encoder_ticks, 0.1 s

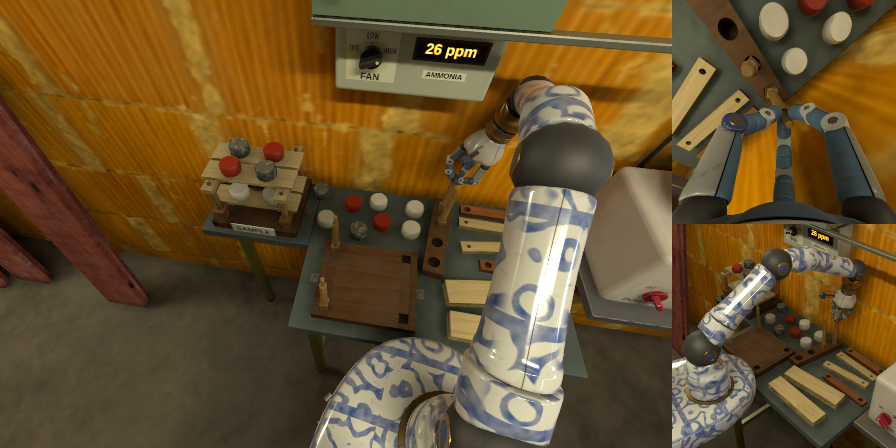R joints -3 49 -10 66 24 69 -42, 646 45 960, 0 26 -96, 87 47 13, 8, tips 0 -11 147, 12 7 147, -9 5 147. Torso joints 543. Base. Head 18 55. Camera 9 173 1556, 55 17 -82, 30 -95 0
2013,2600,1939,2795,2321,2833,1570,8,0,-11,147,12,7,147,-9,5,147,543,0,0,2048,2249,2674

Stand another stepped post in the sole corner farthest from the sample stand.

2014,2600,1939,2792,2321,2836,1571,0,0,-9,146,10,5,146,-6,3,145,543,0,0,2048,2249,2673
